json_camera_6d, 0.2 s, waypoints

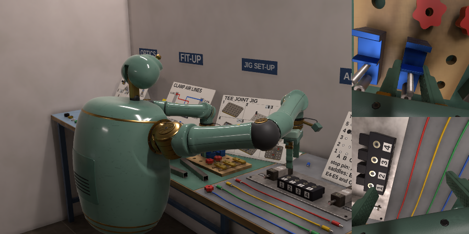R 419 152 1508, 4 97 24, -44 23 -87, 110. L 151 177 2027, 4 97 25, -82 18 -54, 30. Base. Camera 707, -4 -97 -25
{"right": {"position": [0.419, 0.152, 1.508], "rotation": [0.897, 0.070, -0.437, -0.441, 0.233, -0.867], "gripper": 0.110}, "left": {"position": [0.151, 0.177, 2.027], "rotation": [0.567, 0.178, -0.805, -0.823, 0.175, -0.541], "gripper": 0.030}, "base": [0.000, 0.000, 0.000]}

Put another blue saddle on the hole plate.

{"right": {"position": [0.419, 0.152, 1.508], "rotation": [0.897, 0.070, -0.437, -0.441, 0.233, -0.867], "gripper": 0.110}, "left": {"position": [0.150, 0.155, 2.023], "rotation": [0.567, 0.177, -0.805, -0.823, 0.177, -0.540], "gripper": 0.001}, "base": [0.000, 0.000, 0.000]}
